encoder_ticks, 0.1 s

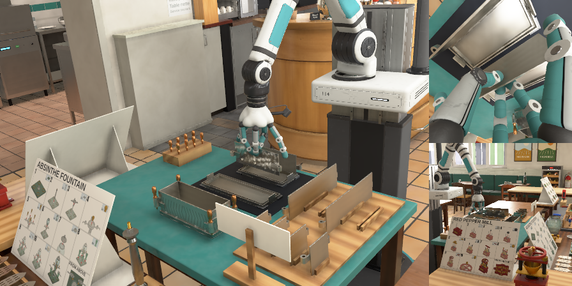R joints 20 21 127 -4 28 -11, 457 -149 950, 4 -5 -100, 100 -9 4, 1, tips 0 -7 145, 90 -29 145, 6 7 148, -6 7 147, -100 -33 140. Torso joints 745. Base. Camera 1520 599 1497, -70 -61 -37, -62 78 -9
2270,2292,3495,2003,2370,1922,1,0,-7,145,90,-29,145,6,7,148,-6,7,147,-100,-33,140,745,0,0,2048

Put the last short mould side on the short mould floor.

2268,2292,3496,1995,2368,1933,0,0,6,137,89,-29,145,-4,-4,139,5,-6,136,-100,-32,141,745,0,0,2048
